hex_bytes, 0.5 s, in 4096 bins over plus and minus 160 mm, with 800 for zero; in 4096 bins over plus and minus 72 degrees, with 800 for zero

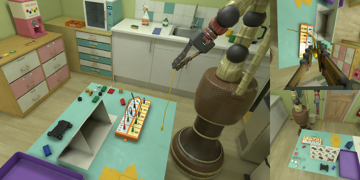R 226 377 715, -55 83 2, -83 -55 11, 12. Base. Camera 887, 4 60 80, 100 -6 0

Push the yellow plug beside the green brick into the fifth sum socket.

962687B868807BF7CAFF8800800800
